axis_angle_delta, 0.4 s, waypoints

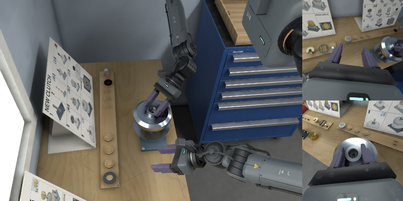R 417 23 152, 65 47 -60, 59 -81 0, 50. L 423 287 214, 75 -33 -57, -41 -91 0, 60. Base. Camera 526 782 1073, -9 -65 -75, -99 10 3

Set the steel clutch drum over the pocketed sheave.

right position: 0.0 0.0 -0.8; rotation: 0.81 -0.59 -0.01 0.1; gripper: 4.4
left position: 0.0 0.0 0.0; rotation: -0.35 -0.20 0.92 0.3
base: 0.0 0.0 0.0
